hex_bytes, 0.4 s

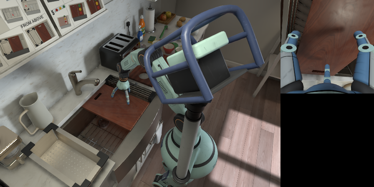R -141 1031 941, -8 98 -16, -49 -18 -86, 142, tips 0 -82 146, 71 41 146, -71 41 147. Base. Camera 1299, -1 73 69, 100 1 0

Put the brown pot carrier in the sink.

8017FE925800800800000800800800800800800800800800800800800
